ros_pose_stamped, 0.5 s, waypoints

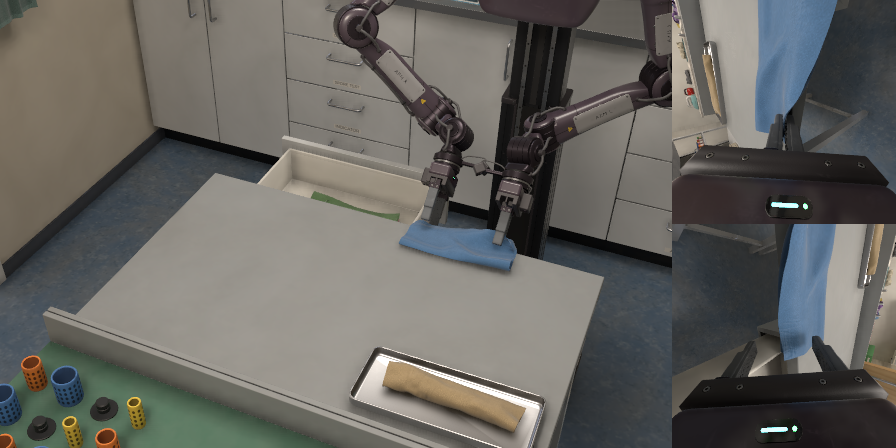R 408 -108 842, 76 0 -65, 65 0 76, 80. L 438 60 858, 77 -1 -64, -64 1 -77, 3. Base. Camera 1917 357 2069, -71 -33 -62, -41 91 -1
right_pose: {position: {x: 0.4076, y: -0.1078, z: 0.8416}, orientation: {x: 0.643, y: 0.642, z: 0.294, w: 0.296}}
right_gripper: {position: 0.0798}
left_pose: {position: {x: 0.4378, y: 0.0597, z: 0.8578}, orientation: {x: -0.638, y: 0.643, z: -0.300, w: 0.298}}
left_gripper: {position: 0.0035}
base: {forward: 0.0000, left: 0.0000, turn_left: 0.000}

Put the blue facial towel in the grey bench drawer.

right_pose: {position: {x: 0.4136, y: -0.1055, z: 0.8433}, orientation: {x: 0.642, y: 0.641, z: 0.297, w: 0.298}}
right_gripper: {position: 0.0858}
left_pose: {position: {x: 0.4381, y: 0.0596, z: 0.8573}, orientation: {x: -0.639, y: 0.643, z: -0.300, w: 0.298}}
left_gripper: {position: 0.0000}
base: {forward: 0.0000, left: -0.0001, turn_left: 0.000}
